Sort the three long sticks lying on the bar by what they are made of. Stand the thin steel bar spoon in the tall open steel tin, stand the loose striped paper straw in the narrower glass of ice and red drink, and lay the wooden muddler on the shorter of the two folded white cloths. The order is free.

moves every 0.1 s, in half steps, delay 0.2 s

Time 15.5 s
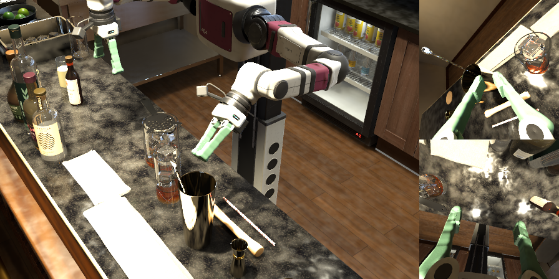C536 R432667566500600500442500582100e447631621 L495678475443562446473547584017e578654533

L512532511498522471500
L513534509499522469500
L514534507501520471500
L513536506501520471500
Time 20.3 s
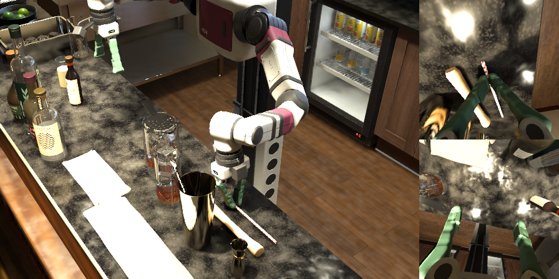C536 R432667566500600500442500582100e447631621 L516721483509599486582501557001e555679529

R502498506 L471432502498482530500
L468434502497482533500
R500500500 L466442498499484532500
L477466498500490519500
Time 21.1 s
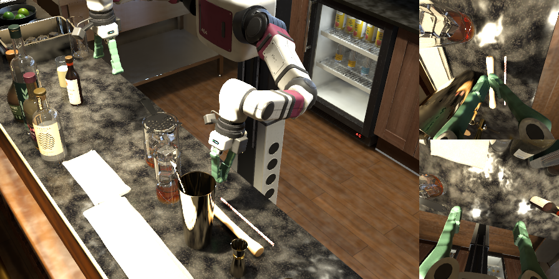C536 R432668566500600500442500582100e447630621 L506701482482597483566525570000e559668527

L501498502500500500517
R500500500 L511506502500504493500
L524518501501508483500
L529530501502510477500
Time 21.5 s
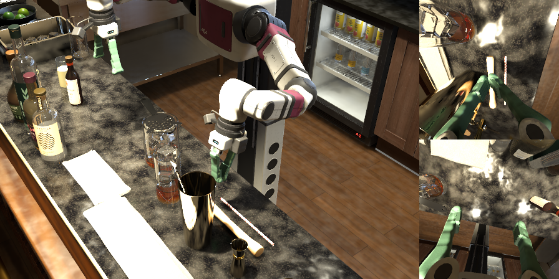C536 R432667566500600500442500582100e448630621 L507701482483597483568524570000e559668527

L527536502502510477500
L520538501502510477500
L514540500501512476500
L510542501502510477500
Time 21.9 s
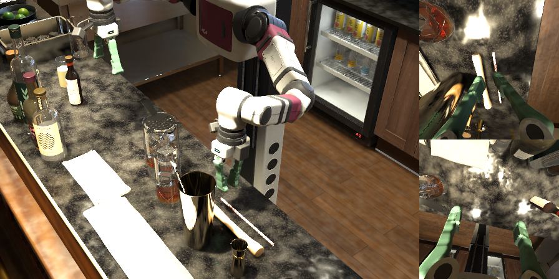C536 R432667565500600500442500582100e448629621 L512707482496599485575513565017e558670527

L507542503501508483500
L504538502501504490500
L503534501
L500528500
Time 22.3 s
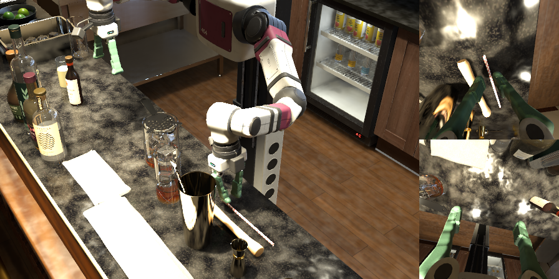C536 R432668566500600500442500582100e448629621 L514718482510598486580500560017e553677528

L500518500
R501500502 L500512500
L500508500
L499512503
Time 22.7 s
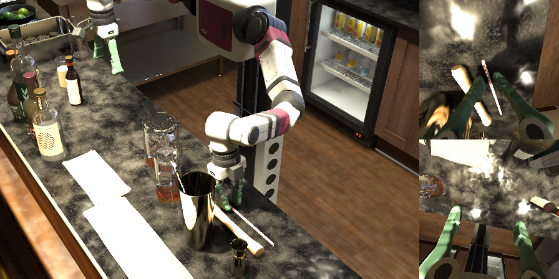C536 R432667566500600500442500582100e448630621 L515722482511598486580500560017e553679528

L499518503
L501518502500500500492
L501518502502500499492
L501518502503500501492
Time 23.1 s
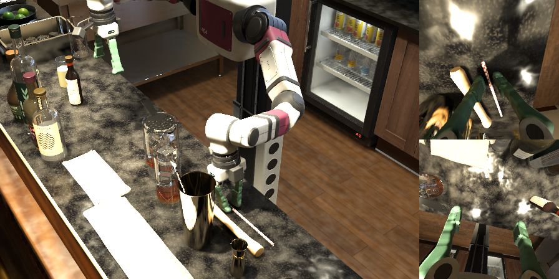C536 R432667566500600500442500582100e447630621 L514723482510598485580501560017e553680529

hold
hold
L500518500502500499492
L496518498500500500490
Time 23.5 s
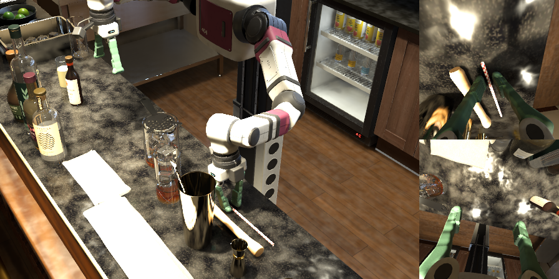C536 R432667566500600500442500582100e447631621 L515723482510598486580500560012e553680529

hold
L494516494
L492516495
hold
